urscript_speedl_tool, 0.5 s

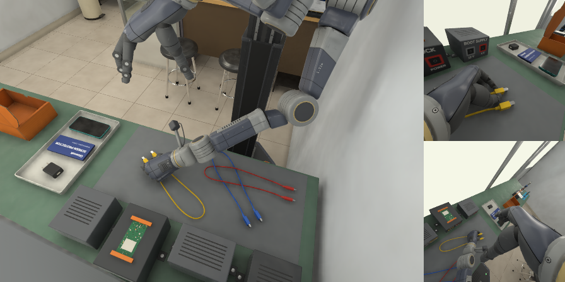R -95 266 366, 4 100 -4, -100 4 -3, 96, tips 15 -12 123, 21 106 124, 4 106 125, -13 107 122, -28 104 102. L -204 692 441, -51 71 49, 71 4 70, 1, tips 17 -34 125, 16 -57 125, 6 -44 65, -10 -41 57, -21 -40 52. Base. Camera 706, 2 78 62, 100 -3 0

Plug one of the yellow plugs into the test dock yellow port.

speedl(in_tool([0.000, 0.000, 0.000, 0.00, 0.00, 0.00]), a=5) # right
rq_move(0) # right
set_thumb([0.000, 0.000, 0.000]) # right
set_index([0.000, 0.000, 0.000]) # right
set_middle([0.000, 0.000, 0.000]) # right
set_ring([0.000, 0.000, 0.000]) # right
set_little([0.000, 0.000, 0.000]) # right
speedl(in_tool([0.028, -0.005, -0.052, 0.04, 0.08, -0.24]), a=5) # left
rq_move(255) # left
set_thumb([0.000, 0.001, 0.000]) # left
set_index([-0.001, -0.001, 0.001]) # left
set_middle([0.000, -0.002, -0.001]) # left
set_ring([-0.001, -0.002, -0.002]) # left
set_little([-0.001, -0.002, 0.000]) # left
set_base([0.000, 0.000, 0.000])
